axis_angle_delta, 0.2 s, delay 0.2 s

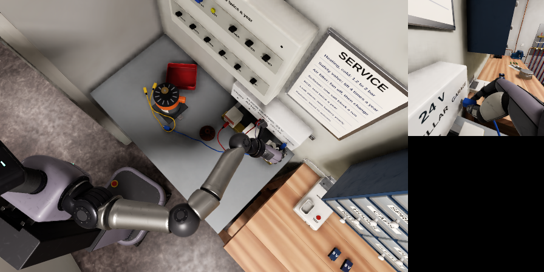R 572 -568 215, 69 -22 -69, -30 -95 0, 0, tips 11 31 103, 13 51 105, 6 38 54, -8 36 48. Base. Camera 232 -443 1154, 23 14 -96, 53 -85 1

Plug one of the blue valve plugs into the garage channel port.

position: 1.4 0.4 0.0; rotation: 0.03 -0.02 -1.00 7.0; gripper: 0.0; thumb: 0.9 3.7 -2.4; index: 1.0 -4.0 -2.9; middle: 0.0 0.0 -0.1; ring: 0.0 0.0 -0.1
base: 0.0 0.0 0.0
